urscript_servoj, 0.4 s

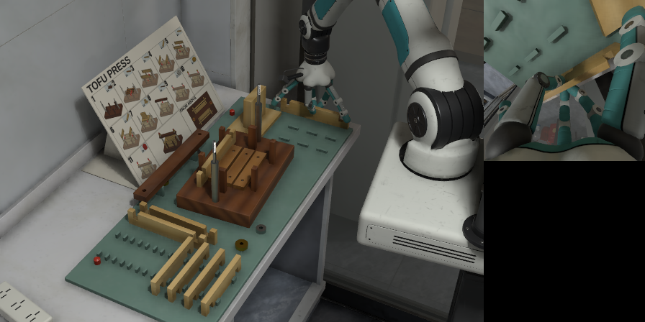R joints 50 52 88 -3 42 49, 426 -454 817, -5 0 -100, -12 -99 0, 8, tips 0 -12 146, 107 -35 134, 6 10 146, -6 10 146, -107 -35 134. Torso joints 701. Base. Camera 10 1234 1960, 28 -74 -61, -94 -35 0
servoj([0.8763, 0.9089, 1.5375, -0.0572, 0.7323, 0.8599])
rq_move(243)
set_thumb([0.000, -0.012, 0.146])
set_index([0.107, -0.035, 0.134])
set_middle([0.006, 0.010, 0.146])
set_ring([-0.006, 0.010, 0.146])
set_little([-0.107, -0.035, 0.134])
set_torso([0.701])
set_base([0.000, 0.000, 0.0000])

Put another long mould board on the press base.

servoj([0.8679, 0.7795, 1.5888, -0.0507, 0.8104, 0.8957])
rq_move(247)
set_thumb([0.000, 0.013, 0.128])
set_index([0.097, -0.032, 0.141])
set_middle([-0.005, -0.008, 0.132])
set_ring([0.005, -0.008, 0.132])
set_little([-0.098, -0.032, 0.141])
